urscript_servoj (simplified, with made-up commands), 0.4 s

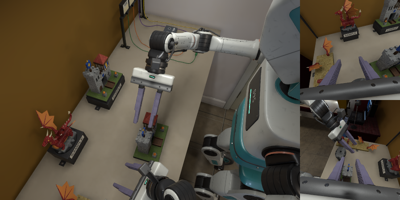R joints 82 5 -53 81 -90 80 -19, 465 166 1109, -1 72 -69, 100 2 0, 40. L joints 114 89 -110 133 -115 56 42, 484 327 995, 70 -12 -71, -17 -99 0, 64. Torso joints 335. Base. Camera 349 446 1715, 17 -51 -84, -95 -31 0
right: servoj([1.4292, 0.0805, -0.9328, 1.4142, -1.5725, 1.3925, -0.3239])
right: rq_move(176)
left: servoj([1.9955, 1.5598, -1.9275, 2.3212, -2.0138, 0.9824, 0.7322])
left: rq_move(128)
set_torso([0.335])
set_base([0.000, 0.000, 0.0000])

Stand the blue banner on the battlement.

right: servoj([1.5000, 0.0372, -0.9142, 1.3454, -1.5478, 1.4191, -0.3148])
